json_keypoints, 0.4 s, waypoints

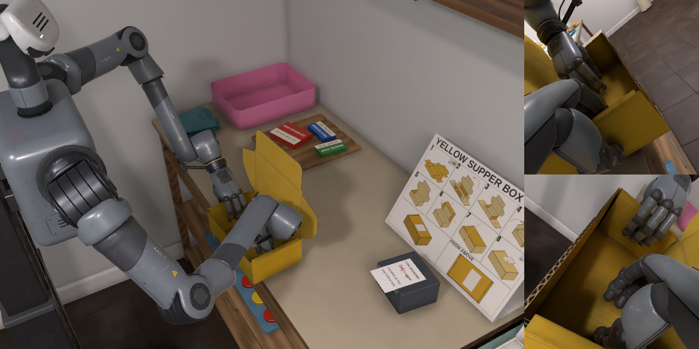R 488 -84 19, 0 -2 -100, 3 100 -2, 34, tips 17 22 123, 26 72 125, 6 73 125, -15 73 121. L 463 99 40, 2 -11 -99, -11 99 -11, 18, tips 16 -33 122, 25 -67 125, 6 -68 124, -15 -69 121. Base. Camera 38 -1065 1123, 34 72 -61, 88 -46 -6
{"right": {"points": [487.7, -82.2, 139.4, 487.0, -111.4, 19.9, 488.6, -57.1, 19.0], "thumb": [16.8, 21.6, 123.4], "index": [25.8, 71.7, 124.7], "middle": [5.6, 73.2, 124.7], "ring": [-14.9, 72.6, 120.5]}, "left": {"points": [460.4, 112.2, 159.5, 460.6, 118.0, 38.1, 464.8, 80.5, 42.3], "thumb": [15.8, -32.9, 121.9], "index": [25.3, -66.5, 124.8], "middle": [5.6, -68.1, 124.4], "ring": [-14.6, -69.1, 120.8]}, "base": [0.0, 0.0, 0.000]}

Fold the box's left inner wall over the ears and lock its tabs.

{"right": {"points": [487.2, -81.9, 126.7, 485.4, -115.5, 8.0, 487.5, -59.0, 5.5], "thumb": [17.0, 21.7, 123.4], "index": [26.9, 79.0, 125.8], "middle": [5.6, 71.0, 124.9], "ring": [-15.3, 72.9, 120.5]}, "left": {"points": [462.1, 112.9, 153.5, 462.6, 110.2, 33.1, 464.9, 90.1, 35.3], "thumb": [19.3, -56.6, 112.8], "index": [24.2, -47.2, 117.7], "middle": [5.6, -57.8, 120.3], "ring": [-14.6, -66.4, 120.1]}, "base": [0.0, 0.1, 0.000]}
